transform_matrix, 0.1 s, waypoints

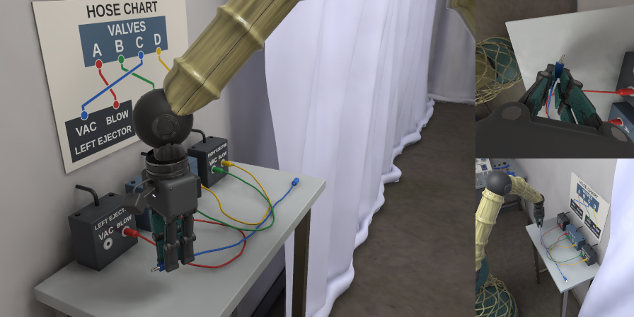R 649 68 980, 0 1 -100, 90 -44 -1, 12. Camera 305 540 1384, 40 -83 -38, -91 -42 -2
matrix: 0.441 0.898 -0.004 0.649 0.898 -0.441 0.011 0.068 0.008 -0.009 -1.000 0.980; gripper: 0.012

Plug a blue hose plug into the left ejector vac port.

matrix: 0.683 0.730 -0.001 0.671 0.730 -0.683 0.006 0.067 0.003 -0.005 -1.000 0.985; gripper: 0.000
